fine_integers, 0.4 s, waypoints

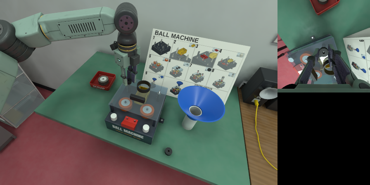R 570 -411 147, 0 0 -100, 68 -73 0, 26. Base. Camera 131 -409 556, 66 -7 -75, -8 -100 3
56999,-41072,14713,-29221,-11501,5,2576,0,0,0

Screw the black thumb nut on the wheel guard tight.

57072,-41097,14708,-31387,-139,0,2344,2,8,2
